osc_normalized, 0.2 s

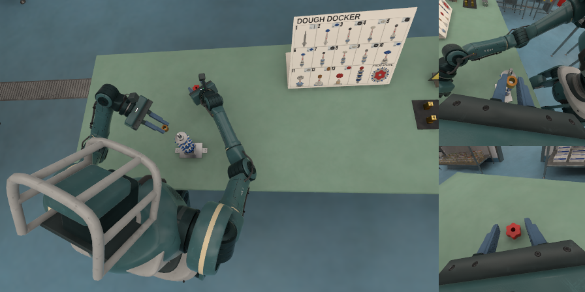R 629 96 41, 53 65 -54, 77 -64 -1, 53. L 346 83 238, -12 -83 -55, -99 14 1, 20. Base. Camera 101 -316 1074, 26 21 -94, 29 -95 -13

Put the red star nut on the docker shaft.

[0.000, 0.000, 0.000, 0.000, 0.000, 0.000, 0.03, -0.007, -0.107, -0.001, 0.000, 0.000, 0.000, 1.00, 0.000, 0.000, 0.000]
